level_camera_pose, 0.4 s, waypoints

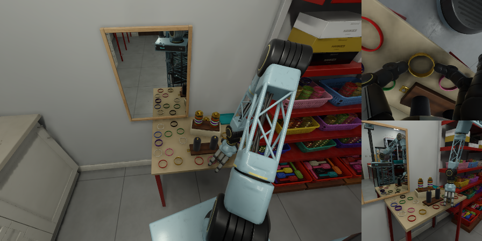R 304 943 577, -1 100 -1, -79 -1 -62, 53, tips 0 -40 165, 30 120 161, 0 36 167, -30 120 161. Base. Camera 956, 0 71 71, 100 0 0
R576736394499600499421499438053t500500500i500500500m500500500r500500500 B500500500

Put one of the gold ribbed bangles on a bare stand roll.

R576735394499600499421498438038t500518494i500487509m500475491r500487509
